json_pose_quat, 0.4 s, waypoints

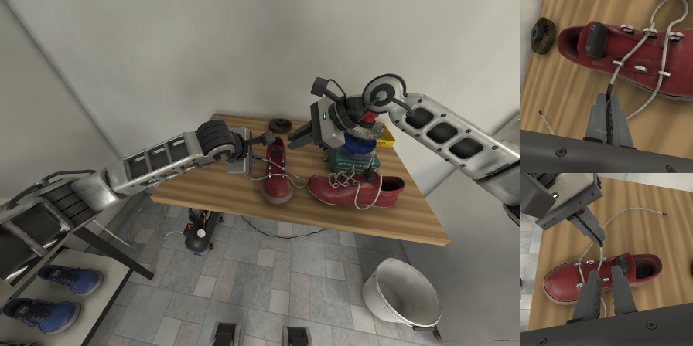R 508 -67 167, 27 66 -70, 93 -1 36, 15. L 526 42 88, 62 -28 -74, -77 -2 -64, 4. Base. Camera 121 3 431, 71 3 -71, 5 -100 0
{"right": {"position": [0.508, -0.067, 0.167], "rotation": [0.124, -0.608, -0.694, -0.365], "gripper": 0.015}, "left": {"position": [0.526, 0.042, 0.088], "rotation": [0.143, -0.633, 0.684, -0.334], "gripper": 0.004}, "base": [0.000, 0.000, 0.000]}

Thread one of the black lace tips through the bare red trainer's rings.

{"right": {"position": [0.503, -0.077, 0.187], "rotation": [0.165, -0.584, -0.687, -0.399]}, "left": {"position": [0.532, 0.093, 0.141], "rotation": [0.129, -0.654, 0.694, -0.272], "gripper": 0.000}}
